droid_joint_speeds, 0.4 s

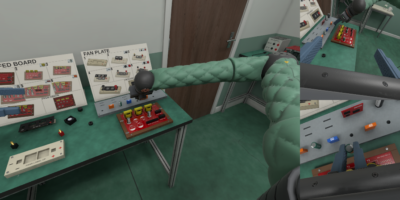R joints 91 60 -100 125 -133 74 81, 753 -274 84, 62 -9 -78, -13 -99 0, 15. L joints 44 58 -31 124 123 -54 143, 634 161 280, 6 -96 -27, -100 -7 4, 110. Torso joints 608. Base. Camera 140 -39 542, 72 -36 -59, -45 -90 0

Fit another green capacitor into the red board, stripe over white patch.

[0.03, 0.22, -0.04, 0.14, 0.16, -0.47, -0.69, 1.00, 0.00, 0.00, -0.01, 0.00, 0.00, 0.00, 0.00, 0.00, 0.000, 0.000, 0.000, 0.000]
